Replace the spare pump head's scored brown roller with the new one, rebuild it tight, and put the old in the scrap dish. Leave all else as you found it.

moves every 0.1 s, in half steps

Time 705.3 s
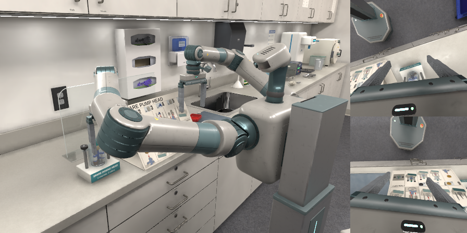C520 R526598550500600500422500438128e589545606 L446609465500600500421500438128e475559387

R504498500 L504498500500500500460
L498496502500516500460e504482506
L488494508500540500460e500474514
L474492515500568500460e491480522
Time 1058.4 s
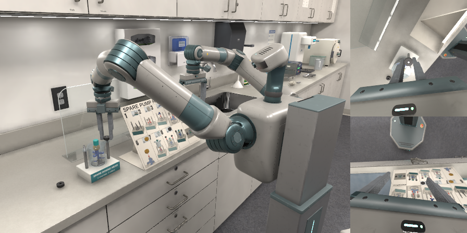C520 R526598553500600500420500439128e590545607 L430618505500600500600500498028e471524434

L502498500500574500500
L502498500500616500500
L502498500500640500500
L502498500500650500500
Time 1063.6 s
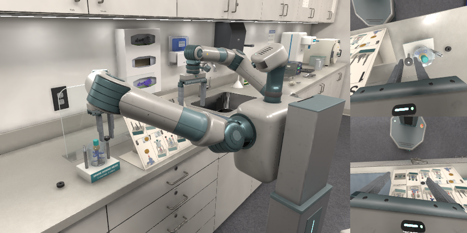C520 R526598553500600500420500439128e590545607 L430619505500600500438500422037e459545425

L502496498500346500500
L502498500500346500500
L502498498500346500500
L502498500500346500500
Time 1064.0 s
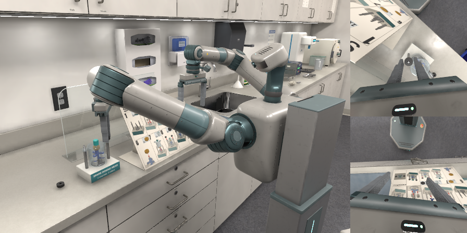C520 R526598553500600500420500439128e590545607 L430619505500600500516500401037e462539427

L504496500500346500500
L504496500500346500500
L502496500500348502500
L502496500500348502500
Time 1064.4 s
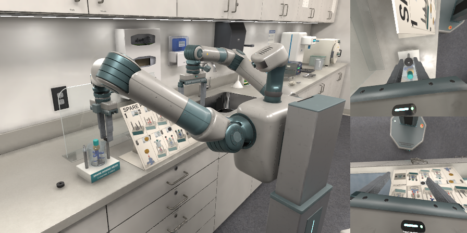C520 R526598553500600500420500439128e590545607 L430619505500600500584500446037e466531430

L502496498500376502500
L504496498500420500500
hold
L502498498500486500485
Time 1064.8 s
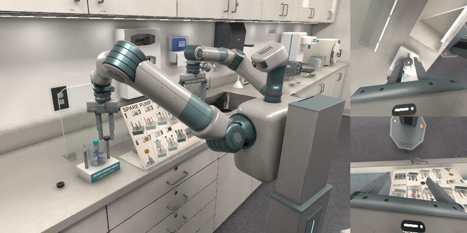C520 R526598553500600500420500439128e590545607 L430618505500600500600500495037e470525434

L502498500
hold
hold
hold
L502498500500530500490
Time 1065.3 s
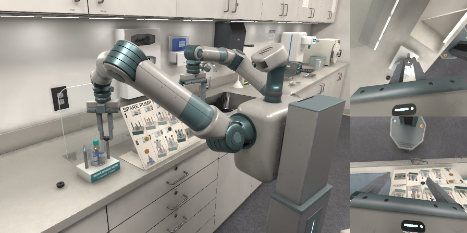C520 R526598553500600500420500439128e590545607 L430618505500600500600500499028e470525434

L502498500500574500500
L502498500500616500500
L502498500500642500500
L502498500500650500500
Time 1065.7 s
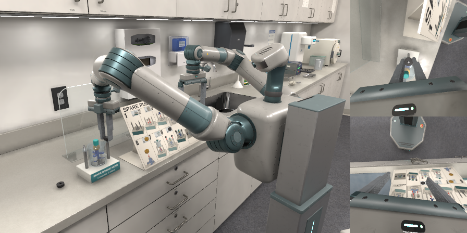C520 R526598553500600500420500439128e590545607 L430618505500600500588500452027e467530431

L502498500502654500500
L504498500502654500500
L504498500502654500500
L504498500500654500500
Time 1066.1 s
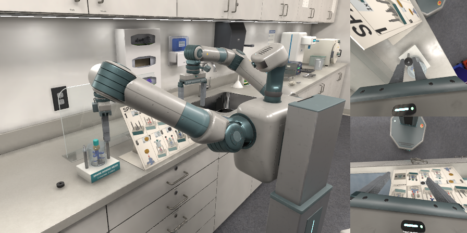C520 R526598553500600500420500439128e590545607 L430618505500600500534500406027e462539427

L504498500500654500500
L504498500500654500500
L504498500500654498500
L504498500500654498500
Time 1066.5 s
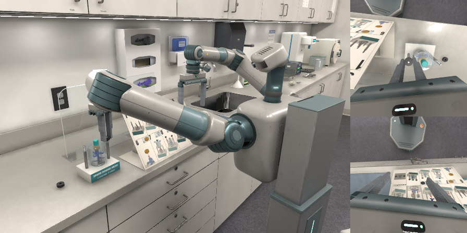C520 R526598553500600500420500439128e590545607 L430618505500600500453500412027e459545425

L504498500500654498500
L504498498500654500500
L504498498500654500500e484536499
L504498498500654500500
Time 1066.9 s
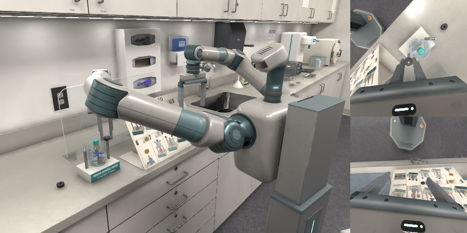C520 R526598553500600500420500439128e590545607 L430618505500600500403500475027e457549424

L504498498500654500500
L504498498500654498500
L504500498500654498500
L502500498500654498500
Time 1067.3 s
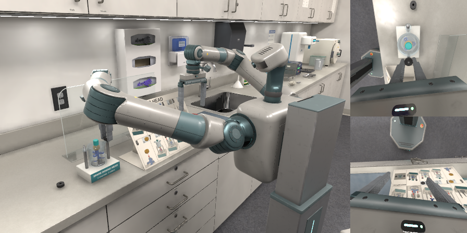C520 R526598553500600500420500439128e590545607 L430619505500600500423500563027e455553424

L502500500500654498500
L502500500500654498500e490522504
L502500500500654500500
L502500498500654500500
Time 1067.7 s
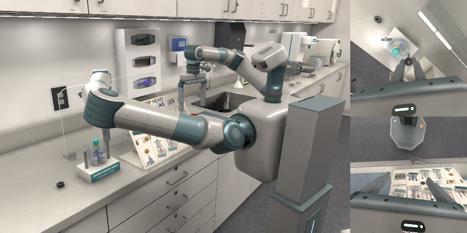C520 R526598553500600500420500439128e590545607 L430619505500600500495500600027e454557424

L502500500500652500500
L502500500500624500500
L502500500500580500500
hold
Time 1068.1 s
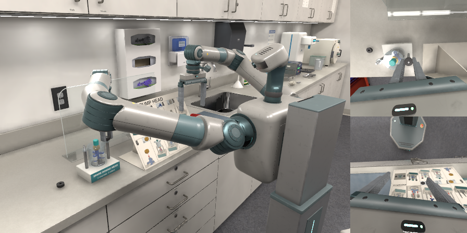C520 R526598553500600500420500439128e590545607 L430619505500600500561500579027e454558424

hold
hold
hold
L502500500500500500510
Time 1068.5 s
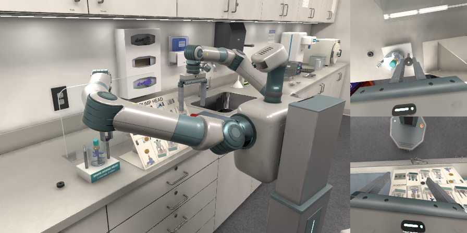C520 R526598553500600500420500439128e590545607 L430619505500600500566500575027e454558424

hold
hold
L504496500
L504496500500498500500
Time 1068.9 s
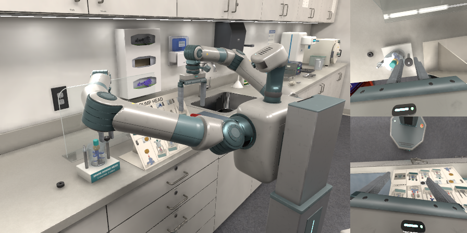C520 R526598553500600500420500439128e590545607 L430619505500600500566500575037e453558424

L504496500500472500500
L504496500500430500500e498500504
L504496500500390500500
L504496500500366500500
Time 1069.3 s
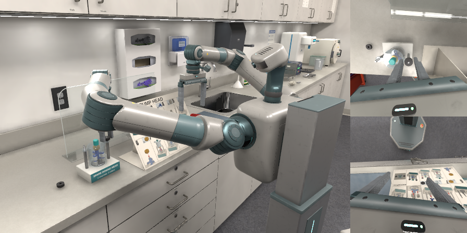C520 R526598553500600500420500439128e590545607 L430619505500600500543500590037e454558424

L504498498500356500500
L504498500500354500500
L504498498498354500500e504484506
L502496500498354500500
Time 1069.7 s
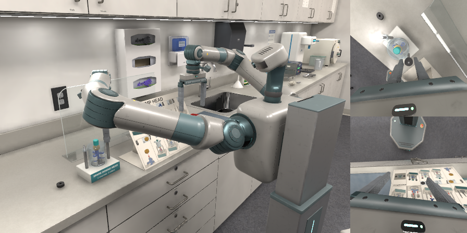C520 R526598553500600500420500439128e590545607 L430619505501600500467500594037e455556424

L502496500498354500500
L502496500500354502500
L504496500500354502500
L504498500500354502500e506482506
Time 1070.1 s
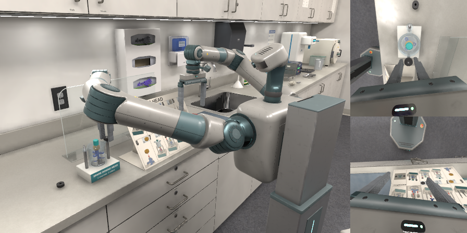C520 R526598553500600500420500439128e590545607 L430619505500600500410500543037e456552424

L504498498500352500500
L502498500500352500500
L502496500500352500500
L504496500500354500500
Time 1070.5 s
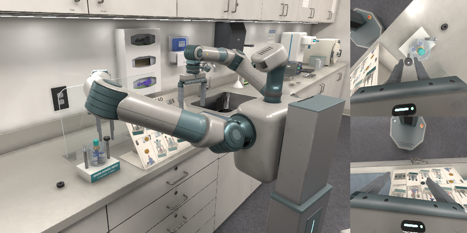C520 R526598553500600500420500439128e590545607 L430619505500600500403500474037e457549424

L504496500500354500500e510474510
L504498498500354500500
L502498498500354500500
L502498498500354500500
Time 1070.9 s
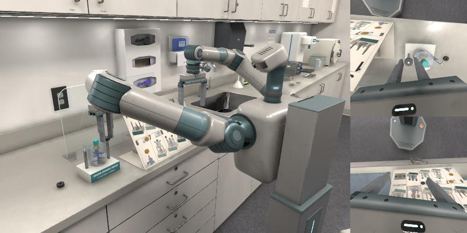C520 R526598553500600500420500439128e590545607 L430619505500600500450500413037e459544425

L502496500500354500500
L504496500500354500500
L504496500500354500500
L504496500500354500500
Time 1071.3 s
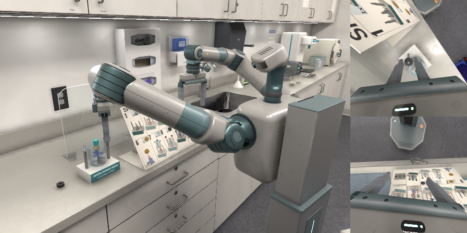C520 R526598553500600500420500439128e590545607 L430619505500600500536500407037e463538427

L502498500500380500500
L502498500500424502500e509480514
hold
L502498498500488500485
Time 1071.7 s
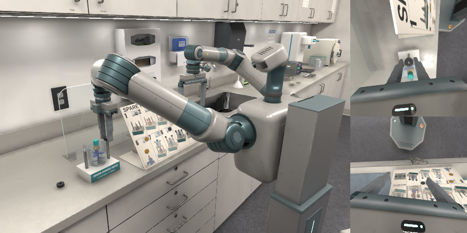C520 R526598553500600500420500439128e590545607 L430619505500600500577500436037e465533429

L502498498500496500500
hold
hold
hold
L502496500500528500490
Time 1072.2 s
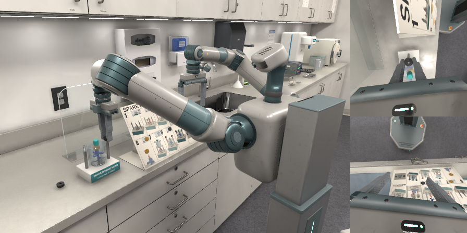C520 R526598553500600500420500439128e590545607 L430619505500600500579500439028e465533429

L502496500500570500500
L502498500500610500500
L502498500500632500500
L502498500500642500500
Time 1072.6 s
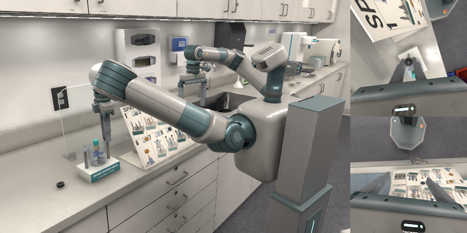C520 R526598553500600500420500439128e590545607 L430619505500600500552500415027e463538427

L502498500500646500500
L502498500500646500500
L502498500500646500500
L502498500500646500500
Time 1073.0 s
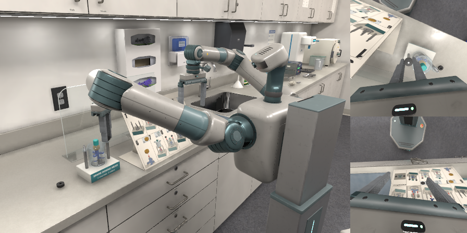C520 R526598553500600500420500439128e590545607 L430619505500600500478500403027e460544425

L502498500500646500500
L502498500500648500500
L502498500500648500500
L502498500500646500500
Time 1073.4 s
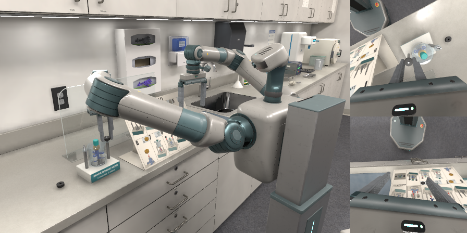C520 R526598553500600500420500439128e590545607 L430619505500600500410500456027e458548425

L504498500500646500500e486530501
L504498500500646500500
L504498500500646498500
L504498500500632498500
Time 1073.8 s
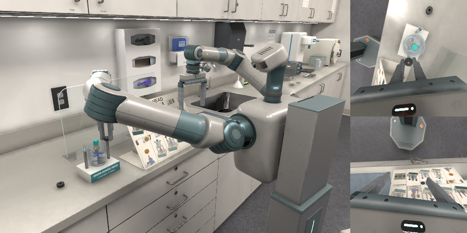C520 R526598553500600500420500439128e590545607 L430619505500600500405500533027e456552424

L504498500500612498500
L504498500500594498500
L504498500500584498500
L504498500500580498500
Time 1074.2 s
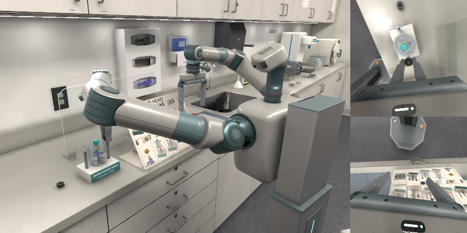C520 R526598553500600500420500439128e590545607 L430619505500600500438500579027e455554424

L504498500500578498500
L504498500500576500500e492514504
L504498500500576500500
L504498500500564500500
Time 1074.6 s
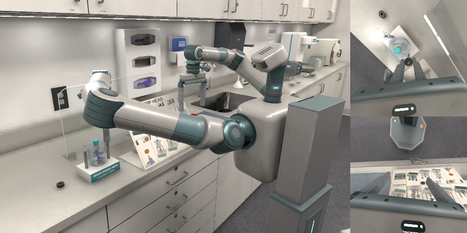C520 R526598553500600500420500439128e590545607 L430619505500600500470500595027e454556424

hold
hold
hold
hold
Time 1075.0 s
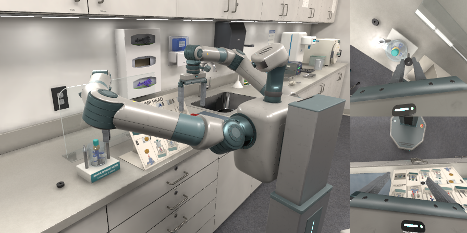C520 R526598553500600500420500439128e590545607 L430619505500600500492500600027e454557424

hold
L502498500500518500500
L502498500500534500500
L502498500500548500500
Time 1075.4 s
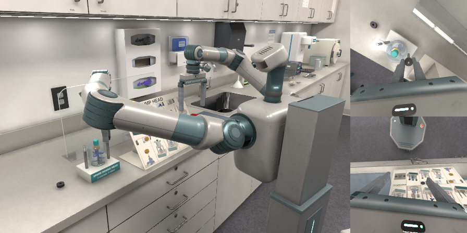C520 R526598553500600500420500439128e590545607 L430619505500600500503500600026e454557424

L502498500500548500500
L504498500500536500504
hold
hold
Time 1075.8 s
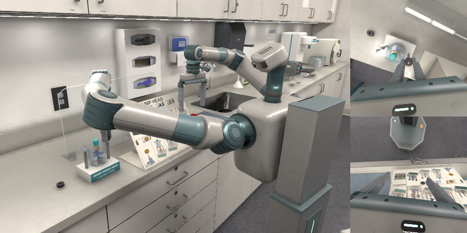C520 R526598553500600500420500439128e590545607 L430619505500600500520500598026e454557424

hold
hold
hold
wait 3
L504498500500502500511
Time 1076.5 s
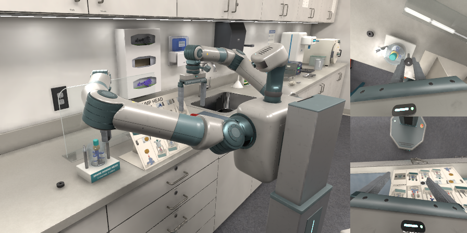C520 R526598553500600500420500439128e590545607 L430619505500600500521500598026e454557424

hold
hold
hold
L502492498
L502466498
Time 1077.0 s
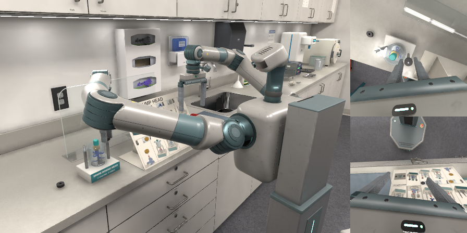C520 R526598553500600500420500439128e590545607 L430619505500600500522500598037e454557424

L502434498500500500503
L496406494500498502500
L489396486500490502500e510468510
L477420475500456500500
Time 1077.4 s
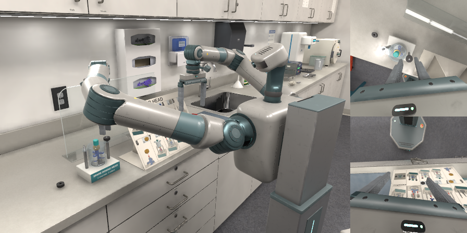C520 R526598553500600500420500439128e590545607 L429608504500600500521500598040e455553424

L464454462500418500500
L450492450500388500500
L441514441498374500500
L435526435498368500500
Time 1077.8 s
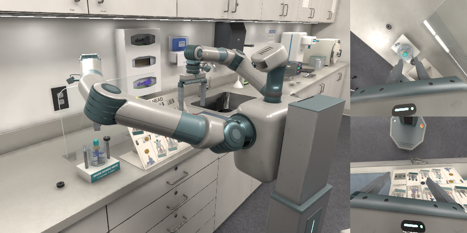C520 R526598553500600500420500439128e590545607 L422603498501600500471500596040e456553422

L435530433498366500500e499526476
L433532433498366502500e497528478
L433534433498366502500
L433534433498366502500
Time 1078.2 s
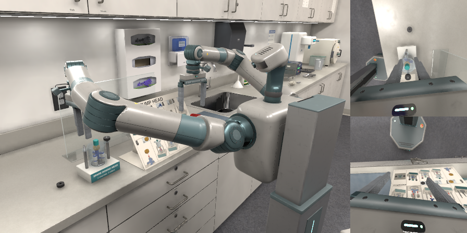C520 R526598553500600500420500439128e590545607 L411609487501600500415501552040e456557417

L433534433498366502500
L433534433498366502500
L435534433498366502500
L437538437498366500500
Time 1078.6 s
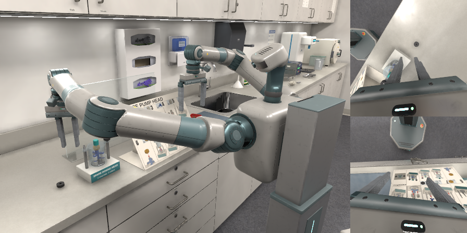C520 R526598553500600500420500439128e590545607 L402614478501600500400501491040e456560415

L443544443500370500500
L454564452500398502500
L464584462500432502500e490542492
L479604475498464502500e488552493
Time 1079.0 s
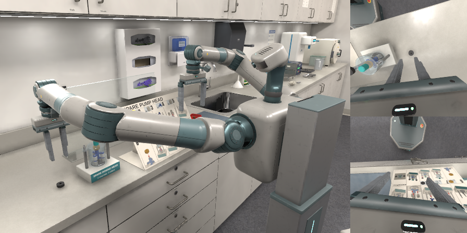C520 R526598553500600500420500439128e590545607 L392624469501600500429501430040e456564413

L491612486e490550492
L500604494
L502586498
L504554500
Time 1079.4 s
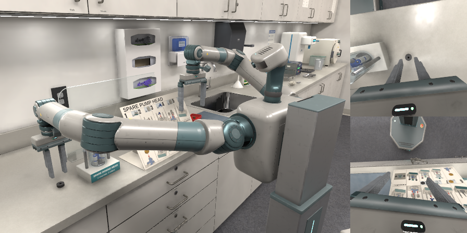C520 R526598553500600500420500439128e590545607 L390641467501600500434500425040e454571412

hold
hold
hold
hold
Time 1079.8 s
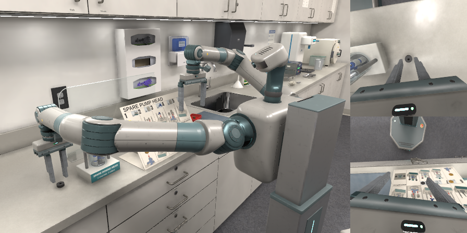C520 R526598553500600500420500439128e590545607 L390644467501600500434500425040e454572412

hold
L504512500
L504528500
L504538500
L504536498
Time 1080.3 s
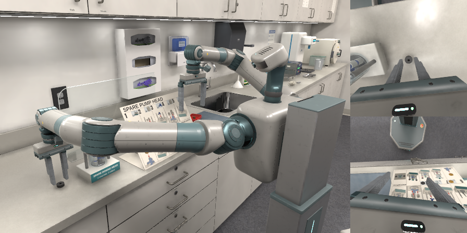C520 R526598553500600500420500439128e590545607 L390648468501600500434500425040e454573412

L504528500502502502500
L504518498
L504510500
L502502500500500500482
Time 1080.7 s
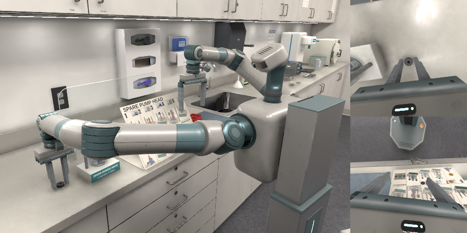C520 R526598553500600500420500439128e590545607 L390652468500600500433500425040e454575411

hold
hold
hold
L504496500500500502494
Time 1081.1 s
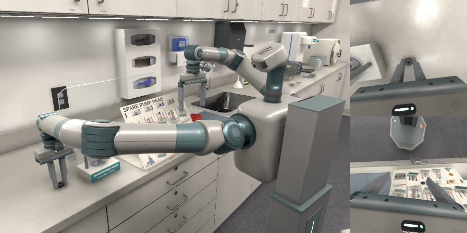C520 R526598553500600500420500439128e590545607 L390652468501600500433500425026e454574411

hold
hold
hold
L504468498
